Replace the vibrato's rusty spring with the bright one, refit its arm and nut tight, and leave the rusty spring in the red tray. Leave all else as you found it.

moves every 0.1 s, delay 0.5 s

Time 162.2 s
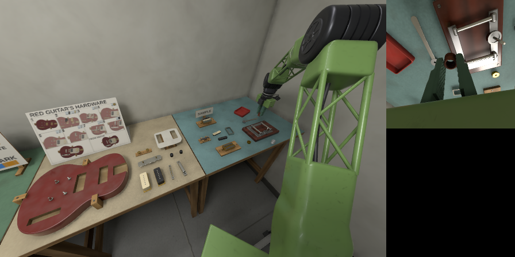C541 R617635446500600499534499406021e589515352

R489517543
R490529535
R494533521
R498529508
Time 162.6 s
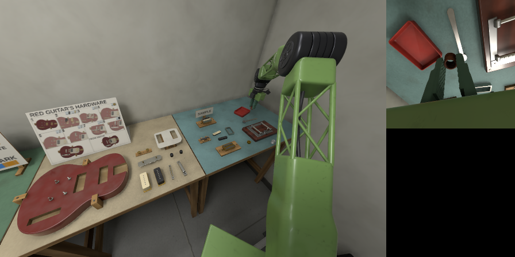C541 R611635468500600499534499406021e586529366

R500516501
R500505500
hold
hold
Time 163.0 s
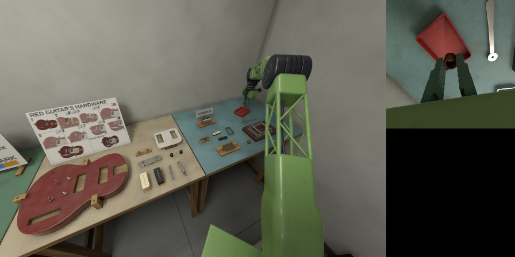C541 R606644485500600499534499406021e585545378

R501512499
R502522497
R502523498
R501514499
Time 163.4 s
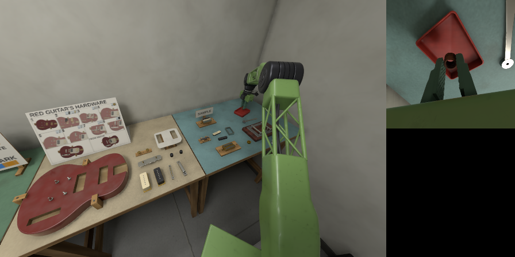C541 R606650486500600500534500406021e585547380

R500507500
hold
hold
R500501500500500500515
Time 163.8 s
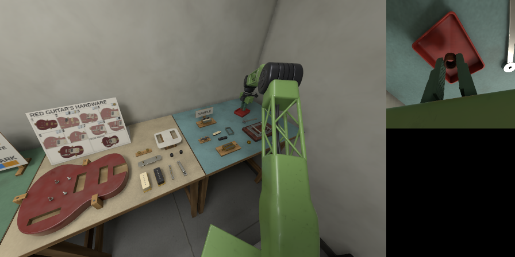C541 R606656485500600500534500406021e586549381

hold
hold
hold
R500499500
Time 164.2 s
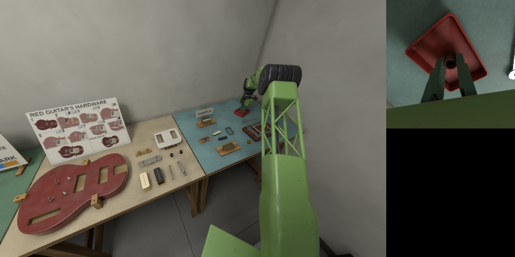C541 R607659485500600500534500406021e586550381

hold
R500492500
R500480500
R501468497500504500500
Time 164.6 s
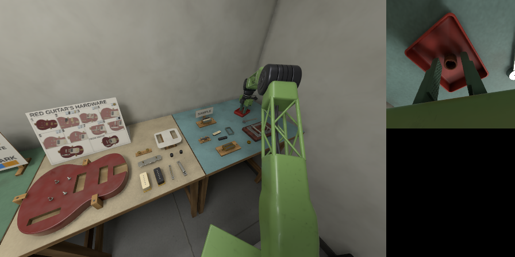C541 R607659485500600500534500406036e586550381

R502463492500512500500
R506465481500518500500
R510472467500520500500
R513483456500519500500
R513493451500519500500
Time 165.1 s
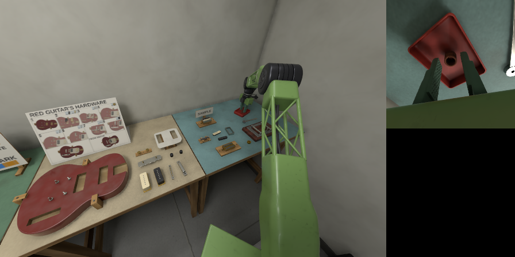C541 R607653485500600500533500406036e586546379

R514498450499519500500
R515500450499519500500
R514500450499519500500
R515499450499520500500
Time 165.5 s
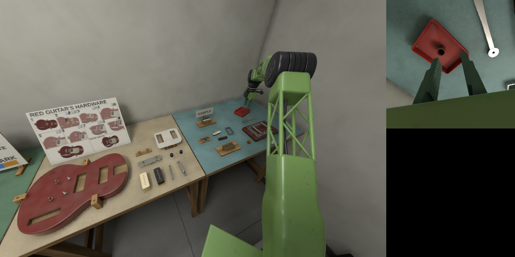C541 R610640474500600500507500400036e587531368

R514500450500520500500
R514500450500519500500
R514499450499519500500
R515500450499519500500
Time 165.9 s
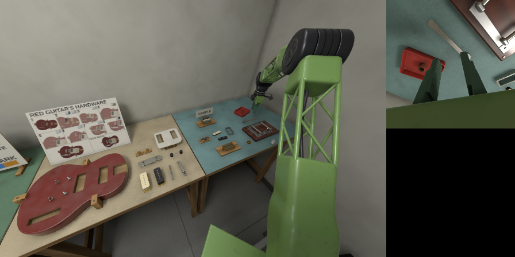C541 R616639452500600500478500402036e590516354

R515500450499519500500
R514500450499519500500
R514506452500519500500
R513515455500519500500
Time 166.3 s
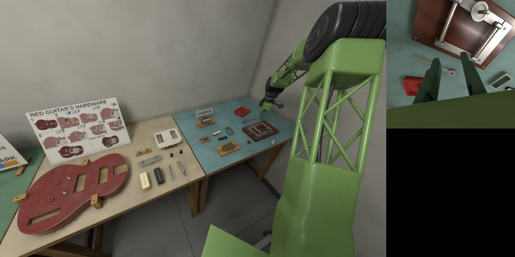C541 R622639430500600501451501413036e593506340

R510524466499519500500
R506528481499520500500
R502523493499515500500
R500510498500507500500
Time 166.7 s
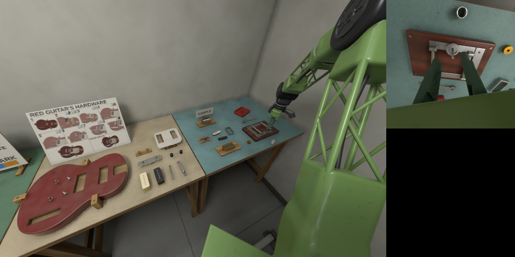C541 R629639408500600500427500431036e596498328

R500501500
hold
hold
hold
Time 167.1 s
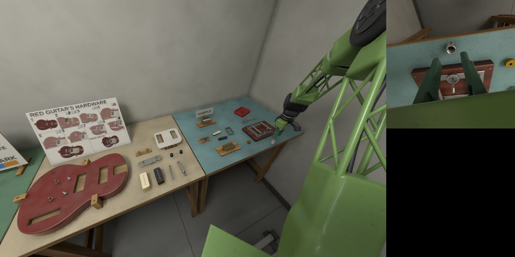C541 R632650396500600500411500455036e600499328

R499511501
R499522501
R500523501
R500514500
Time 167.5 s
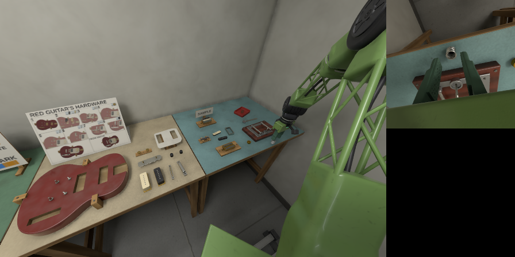C541 R632651396500600500409500458036e601499328

R499507500
hold
hold
hold
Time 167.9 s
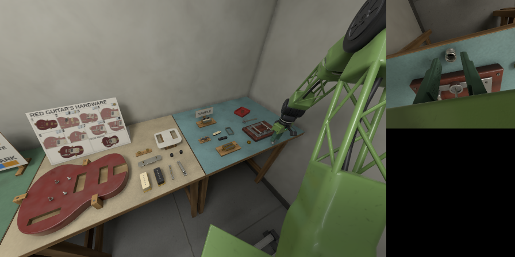C541 R632657396500600500409500458036e602503332

R500500500500500500464
hold
hold
hold
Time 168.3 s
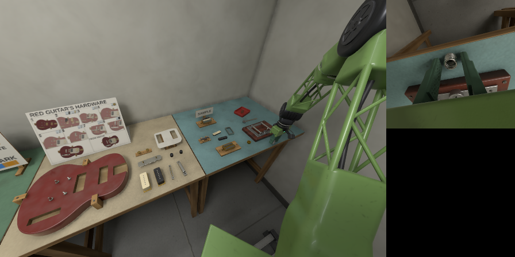C541 R632660396500600500409500458036e603503334

hold
hold
R500498500
R500490500
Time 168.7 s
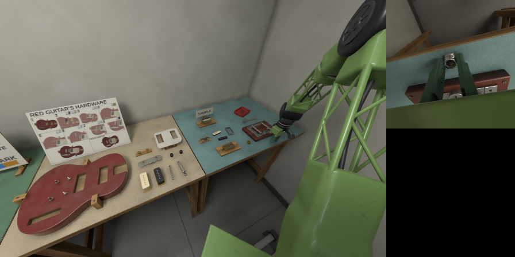C541 R632660396500600500409500458022e603503334

R500481500
R500473500
R500468502
R498462508
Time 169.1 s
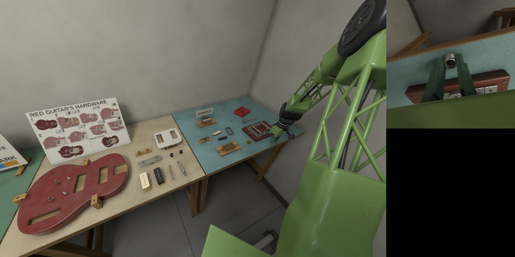C541 R632659396500600500409500458021e603503333

R495461516
R489473528
R486488537
R488502534
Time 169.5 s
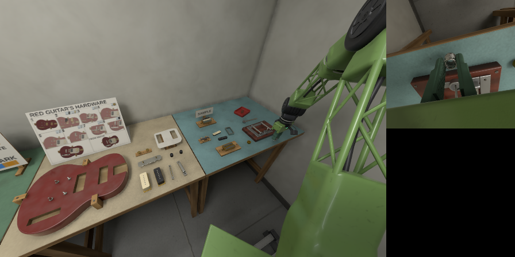C541 R632649396500600500409500458021e600498328

R492508524
R496508512
R499503504
R500500500
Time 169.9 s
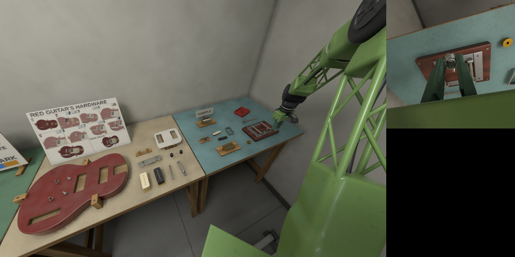C541 R628637407500600500409500458021e595497327

hold
hold
hold
R500507500
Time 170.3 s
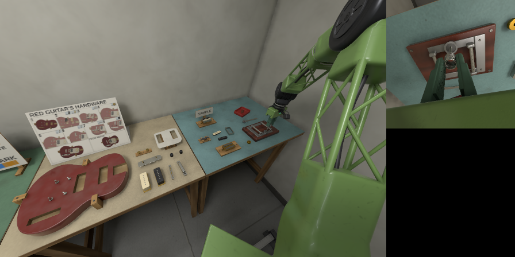C541 R626639414500600500409500458021e594500333

R500514500
R500518500
R500518500
R500517500
R500514500
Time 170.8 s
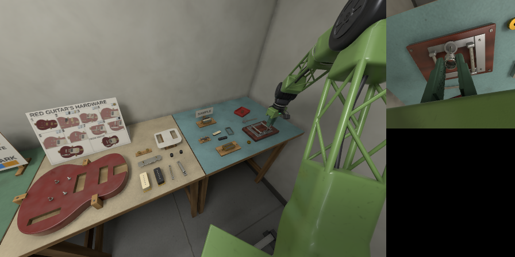C541 R626639414500600501409500458021e594500333

R500509499
R500506500
R500504500
R500503500
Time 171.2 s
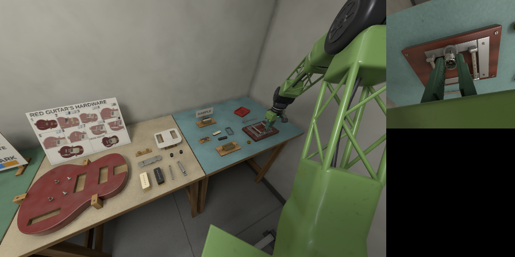C541 R626647414500600500409500458021e596504337

R500502500
hold
hold
R500500500500500500519
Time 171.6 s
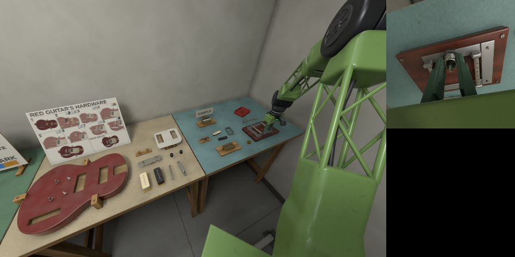C541 R626651414500600500409500458021e597505339

hold
hold
hold
hold
hold
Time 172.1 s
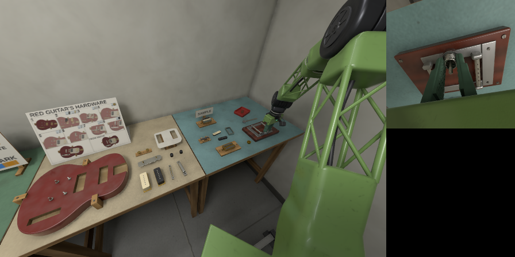C541 R626652414500600500409500458021e597505339

R500495500
R500486500
R500478500
R500473500
R495475507499492500500
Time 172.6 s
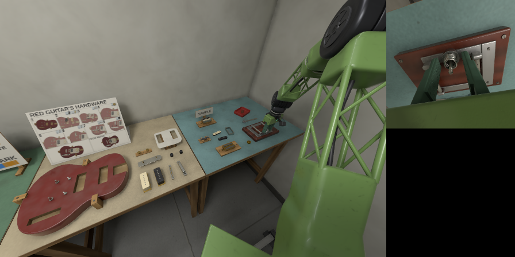C541 R626652414500600500409500458040e597505339

R488482518499477500500
R481491529500467500500
R477496535500464500500
R474498539500464500500
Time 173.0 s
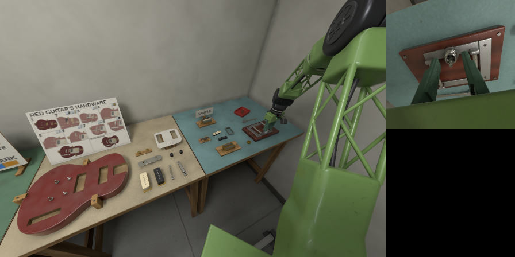C541 R626645414500600500409500458040e595502335

R474501540500464500500
R474502539500464501500
R474504538500464501500
R477513535501464500500
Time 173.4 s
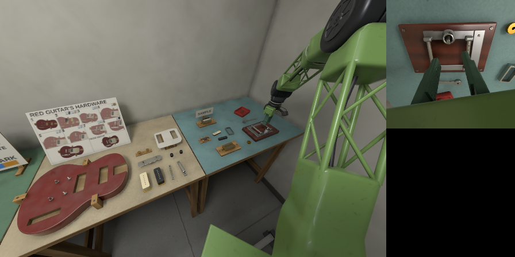C541 R620638423500600500430500428040e590503339

R481525529501464500500
R488532520501469500500
R494533509501478500500
R498522502501487500500
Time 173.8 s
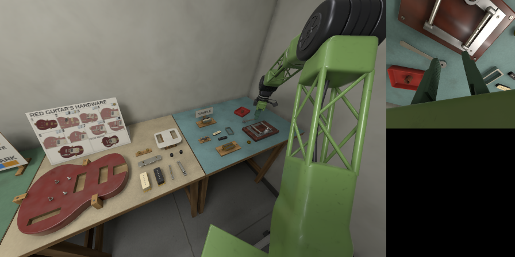C541 R608638440500600499478499402040e584511349

R500510500
hold
hold
hold
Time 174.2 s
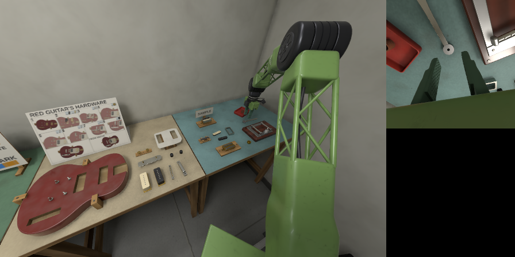C541 R601649451500600500527500404040e582520359

R500511500
R500521500
R500521500
R500513500
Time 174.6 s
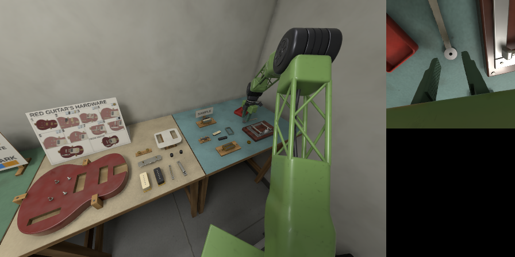C541 R601653451500600500534500406040e582521360

R500506500500500500500
hold
hold
hold
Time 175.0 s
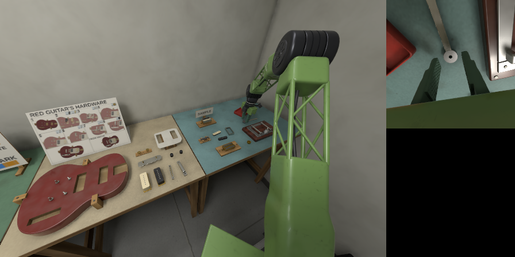C541 R601659451500600500534500406040e583524363

R500500500500500500460
hold
hold
hold
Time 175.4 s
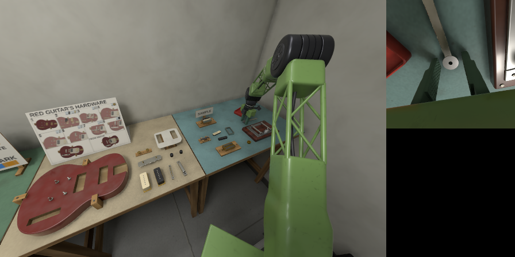C541 R601662451500600500534500406040e583525364

hold
hold
R500499500
R500493500
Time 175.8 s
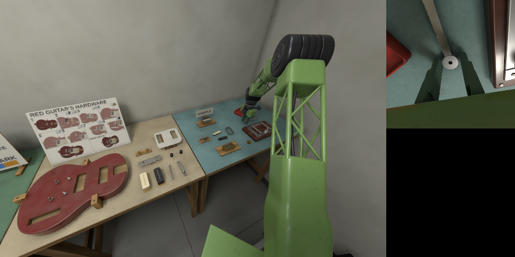C541 R601661451500600500534500406027e583525363

R500486500
R500480500
R501476500
R501472499
R503468496500501500500
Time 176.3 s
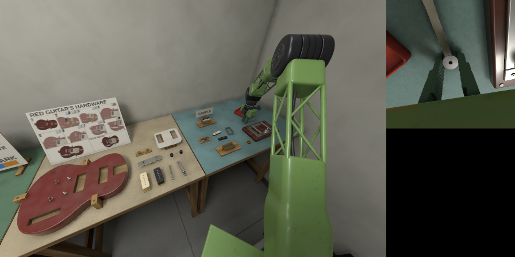C541 R601661451500600500534500406026e583524363

R509465487
R516466477500501500500
R521477467
R525490461499502500500
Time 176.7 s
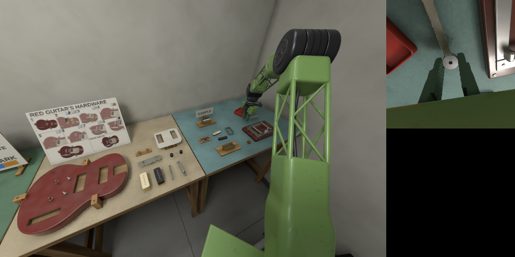C541 R601652451500600500534500406026e582520359

R528497459
R528499459500501500500
R527502459500501500500
R526504461
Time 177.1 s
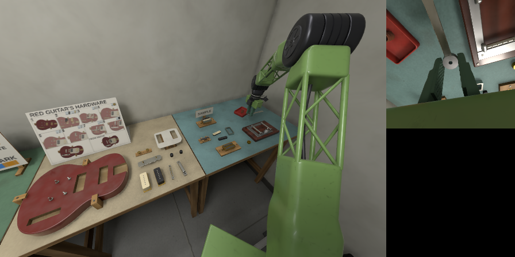C541 R606638444500600501533501406026e584510348

R521510470499501500500
R513513480
R506510491500501499500
R502503497
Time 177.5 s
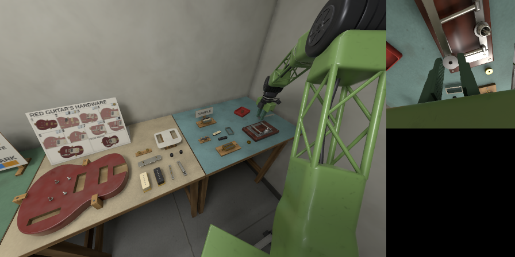C541 R618636426500600501531501405026e591502337

hold
hold
hold
hold
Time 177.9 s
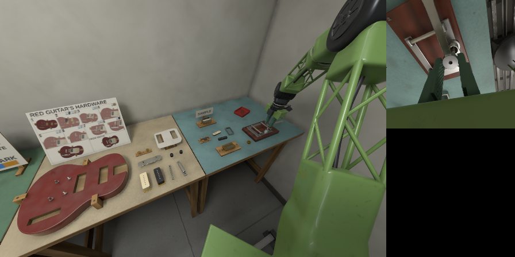C541 R626641414499600500530500404026e595501333

R499502500
R499503500
R500505500
R500506500
R500508500
R500509500
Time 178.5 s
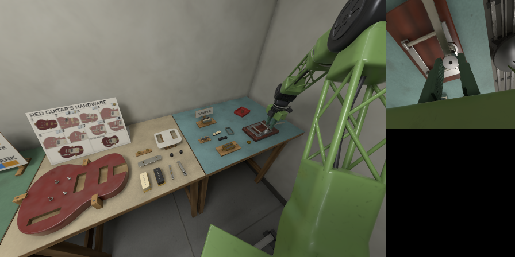C541 R626641414500600500529500404026e595501334

R500510500
R500509500
R500505500
hold
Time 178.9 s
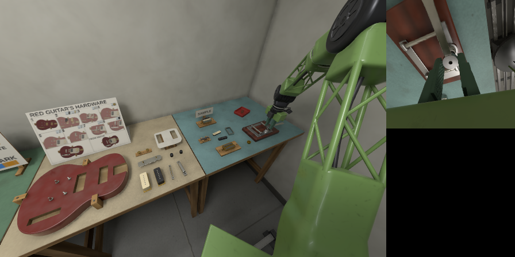C541 R626644414500600500529500404026e595502335

hold
R500501500500500500512
hold
hold
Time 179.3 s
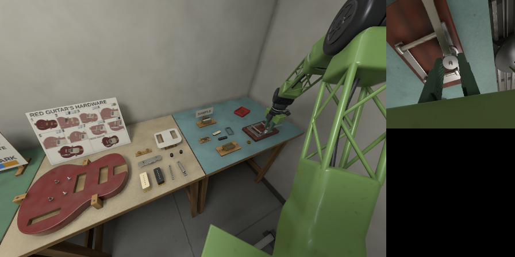C541 R626648414500600500529500404026e596504337

hold
R500496500
R500491500
R500486500
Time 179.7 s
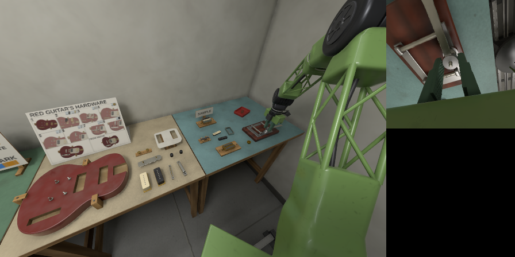C541 R626648414500600500529500404037e596504337

R500483500
R493482496500499500500
R482485490500497500500
R469491484500496500500
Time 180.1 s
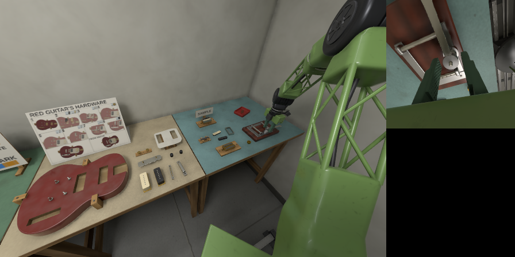C541 R626646414500600500529500404038e595503336

R460496479500496500500
R455499475499495500500
R454502474499495500500
R458511477500495501500
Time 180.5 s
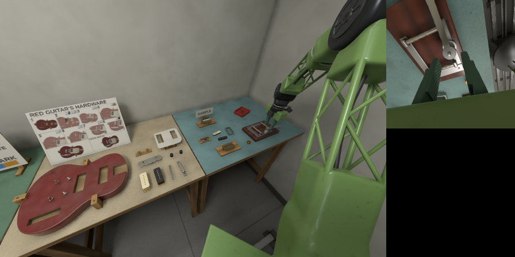C541 R622639412500600500531500405038e592498331

R464523481500496501500
R476532487500497500500
R488533494500497500500
R497524498
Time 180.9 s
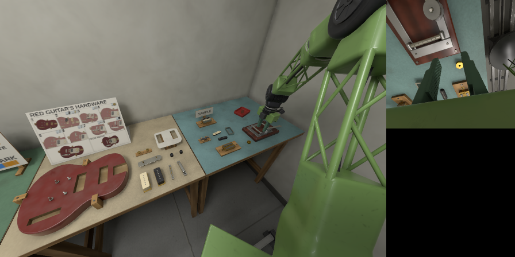C541 R603639402501600500538500407038e581492325

R500512500
hold
hold
hold
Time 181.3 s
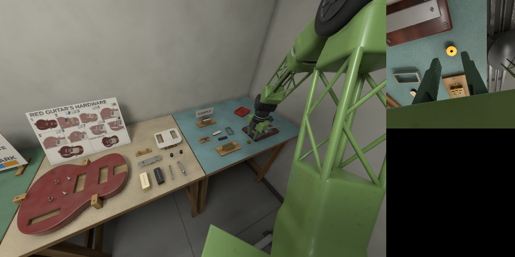C541 R592650396500600501543500410038e577494329

hold
R500510500
R500520500
R500520500
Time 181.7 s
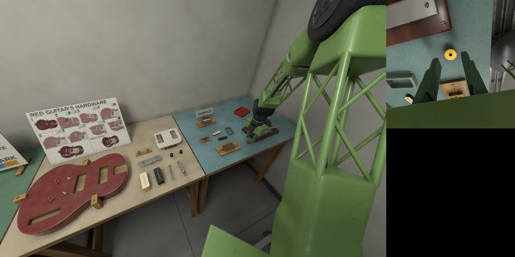C541 R592653396500600500543500410038e578495331

R500513500
R500506500
R500503500
hold
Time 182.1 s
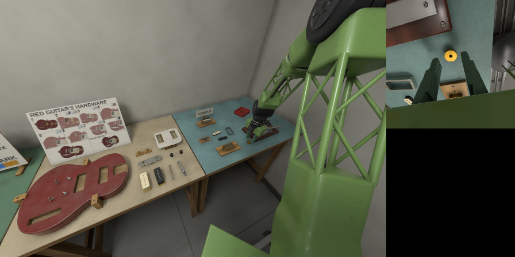C541 R592658396500600500543500410038e578498334

hold
R500500500500500500462
hold
hold
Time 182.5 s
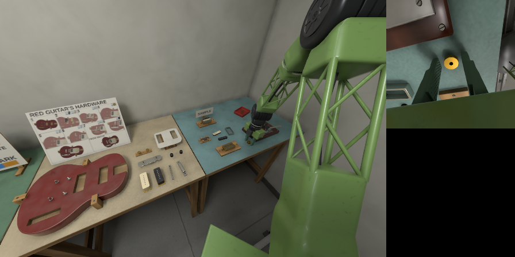C541 R592661396500600500543500410038e579500336

hold
hold
hold
R500498500
R500490500
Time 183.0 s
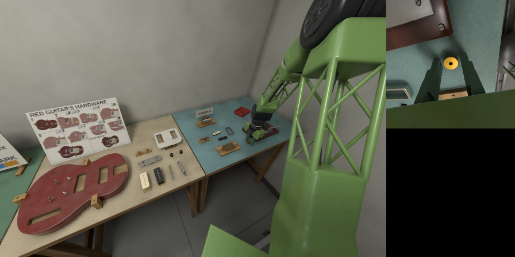C541 R592661396500600500543500410024e579500336

R500481500
R500474500500498500500
R501469501500497500500
R507464504499497500500
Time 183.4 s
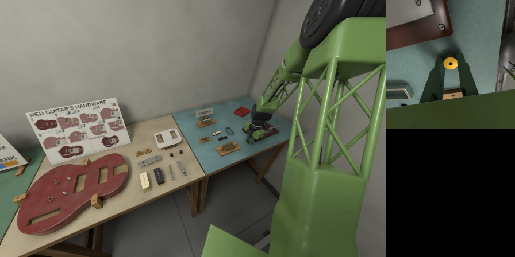C541 R592661396500600500543500410024e579499336

R515462508499497500500
R526470514500497500500
R534480518500496500500
R539492521500496500500
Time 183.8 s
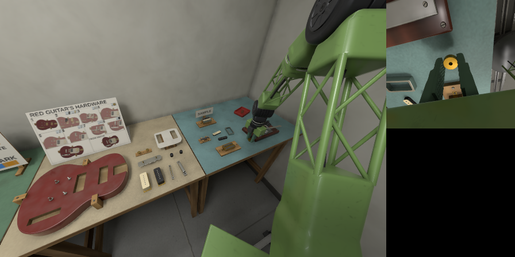C541 R592652396500600500545500411024e577494329

R541499523500497500500
R541502523501497500500
R538504521500497500500
R530508516500497499500
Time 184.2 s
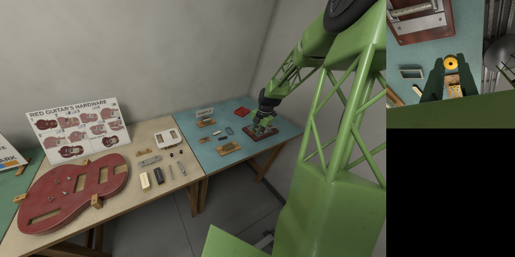C541 R601638401500600500549500413024e581491324

R520512511500497499500
R510508505
hold
R500499500501500500500
